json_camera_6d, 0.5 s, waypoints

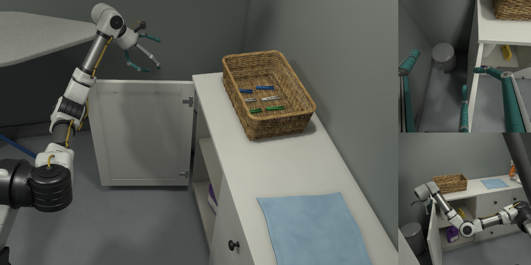R -184 -273 1668, 52 49 70, -18 87 -47, 110, tips 0 -122 188, 27 16 199, -27 16 199. Base. Camera 1863, 6 -69 -72
{"arm": {"position": [-0.184, -0.273, 1.668], "rotation": [0.836, -0.116, -0.536, -0.180, 0.865, -0.468], "gripper": 0.110, "thumb": [0.000, -0.122, 0.188], "index": [0.027, 0.016, 0.199], "middle": [-0.027, 0.016, 0.199]}, "base": [0.000, 0.000, 0.000]}

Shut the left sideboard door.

{"arm": {"position": [-0.212, -0.234, 1.750], "rotation": [0.839, -0.113, -0.532, -0.177, 0.868, -0.463], "gripper": 0.110, "thumb": [0.000, -0.122, 0.188], "index": [0.027, 0.016, 0.199], "middle": [-0.027, 0.016, 0.199]}, "base": [0.000, 0.000, 0.000]}
